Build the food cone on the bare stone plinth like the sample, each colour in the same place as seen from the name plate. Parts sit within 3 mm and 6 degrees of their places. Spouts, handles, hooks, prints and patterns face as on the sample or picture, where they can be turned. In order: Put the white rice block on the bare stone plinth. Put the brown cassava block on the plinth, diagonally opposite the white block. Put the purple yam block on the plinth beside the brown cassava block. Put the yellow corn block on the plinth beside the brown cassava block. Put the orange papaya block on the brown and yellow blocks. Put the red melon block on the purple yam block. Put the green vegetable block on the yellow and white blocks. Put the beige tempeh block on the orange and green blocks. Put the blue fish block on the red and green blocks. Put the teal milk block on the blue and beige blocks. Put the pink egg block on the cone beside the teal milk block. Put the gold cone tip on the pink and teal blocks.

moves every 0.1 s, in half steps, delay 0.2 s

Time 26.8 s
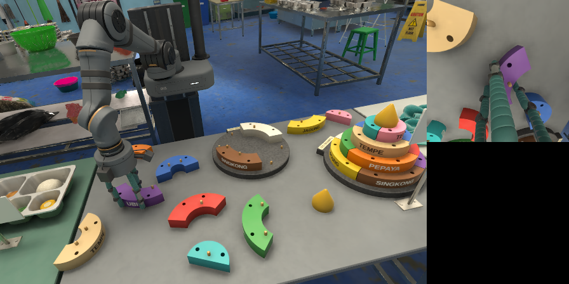C535 R421638380500600500424500565067e429517413

R545454514500488500500
R567450520501482502500
R584450526503476501500
R594452528502474499500
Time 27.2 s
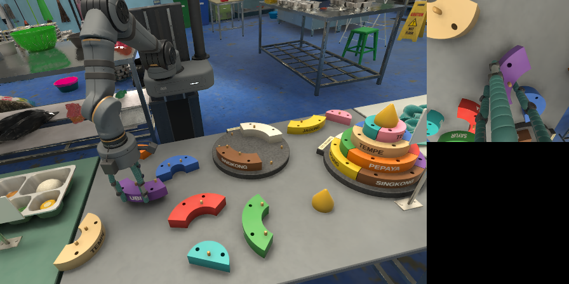C535 R427631381500600499420501560067e434511417

R597454529502474499500
R597454529502474499500
R597456529502472499500
R597456529500472500500
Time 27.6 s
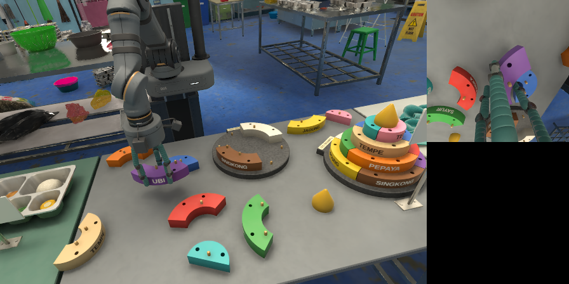C535 R447620387499600499410500543067e448502425

R597454531500472500500
R599458530502472499500
R598466529502472499500
R598480529501474497500
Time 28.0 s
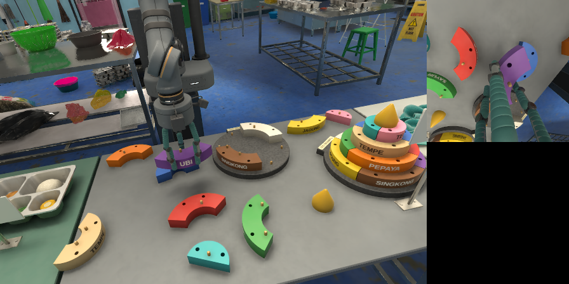C535 R468610394499600499403499523067e461495435

R602492531501474497500
R604504533500472500500
R604514533500472500500
R604520531499474498500
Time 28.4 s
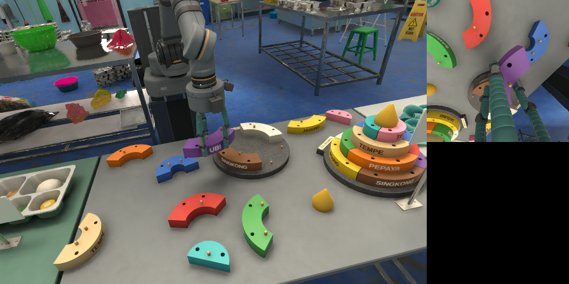C535 R490606401500600500400500503067e473494442

R602520531499474498500
R603518533499472498500
R604518533501472497500
R601520530502474499500
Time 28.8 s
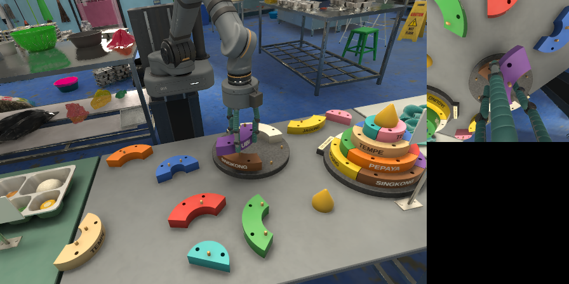C535 R513610407499600500402499482067e488498444

R594524528500476500500
R577528524499480498500
R557528518499484498500
R532524509499490498500
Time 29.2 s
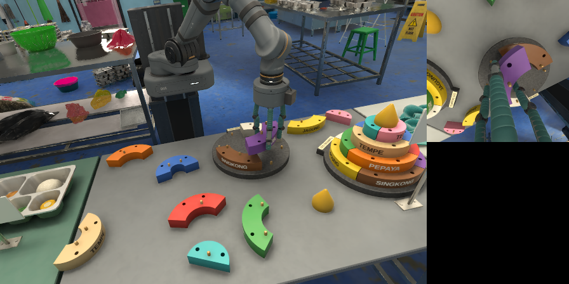C535 R536614414499600500407499462067e503505446

R512520504
R503510501
R500502500
R500500500
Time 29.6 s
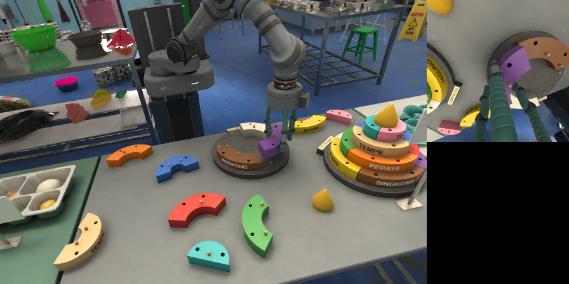C535 R544620417500600500411500455067e510510447

hold
hold
hold
R498510496
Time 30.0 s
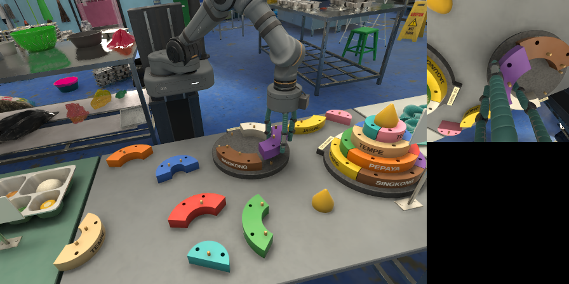C535 R544621417500600500411500455067e510510447

R496522495503500501500
R495530498
R496530500
R496522502
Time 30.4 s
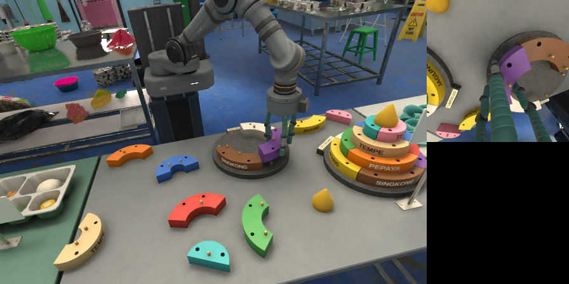C535 R544624416499600501411500455067e510512445

R498516501
R498514501
R498514501
R500510500
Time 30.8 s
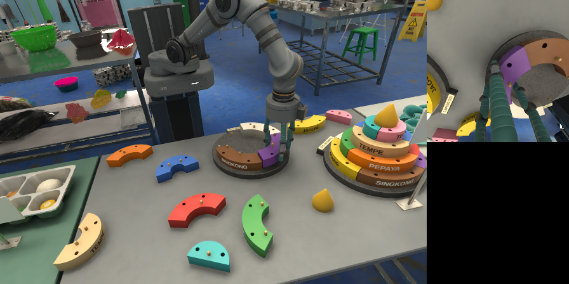C535 R543629416499600501411500455067e512515444

R500508500
hold
hold
R500504500502500499515
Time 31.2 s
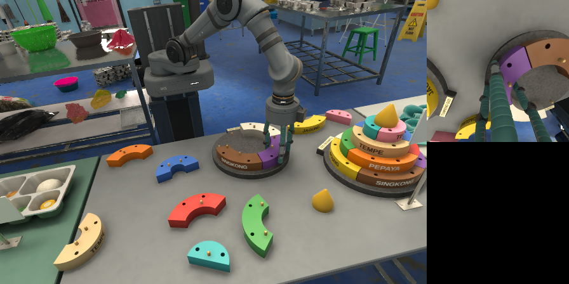C535 R543631416500600500411500455067e512516443

hold
hold
hold
hold
